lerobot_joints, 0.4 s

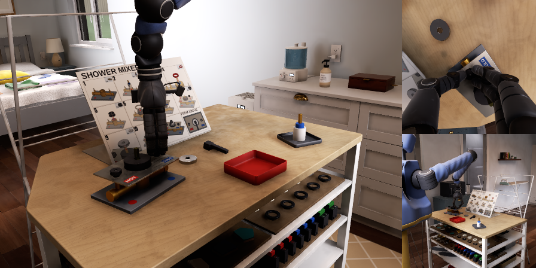R joints 110 8 -130 90 -52 22 39, 783 38 92, -2 2 -100, -69 72 3, 11, tips 0 -17 175, 15 16 177, -15 16 177. Torso joints 743. Camera 233 694 420, 50 -80 -33, -85 -52 -4
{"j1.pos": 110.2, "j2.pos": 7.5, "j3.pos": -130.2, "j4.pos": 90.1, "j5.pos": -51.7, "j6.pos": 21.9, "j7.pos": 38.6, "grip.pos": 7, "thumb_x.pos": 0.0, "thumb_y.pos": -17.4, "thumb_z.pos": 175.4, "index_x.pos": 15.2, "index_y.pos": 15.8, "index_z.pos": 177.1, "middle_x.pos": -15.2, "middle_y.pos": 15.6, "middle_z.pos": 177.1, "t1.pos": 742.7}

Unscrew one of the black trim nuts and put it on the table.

{"j1.pos": 114.7, "j2.pos": 2.7, "j3.pos": -138.7, "j4.pos": 90.4, "j5.pos": -42.5, "j6.pos": 26.5, "j7.pos": -6.3, "grip.pos": 0, "thumb_x.pos": 0.0, "thumb_y.pos": -0.9, "thumb_z.pos": 168.5, "index_x.pos": 15.2, "index_y.pos": 4.6, "index_z.pos": 172.9, "middle_x.pos": -15.2, "middle_y.pos": 5.8, "middle_z.pos": 173.3, "t1.pos": 741.9}
